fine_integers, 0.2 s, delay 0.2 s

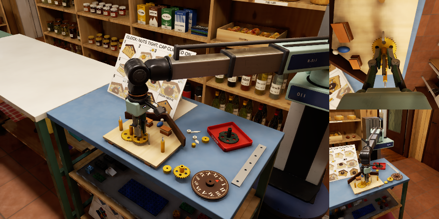R 759 -461 64, 0 0 -100, 100 0 0, 14. Base. Camera 1303 66 621, -67 -52 -53, -61 79 0
75856,-46125,6408,-22233,-22193,-26,1417,0,0,0

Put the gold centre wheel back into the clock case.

75853,-46124,6395,-22258,-22199,-38,2834,0,-5,0
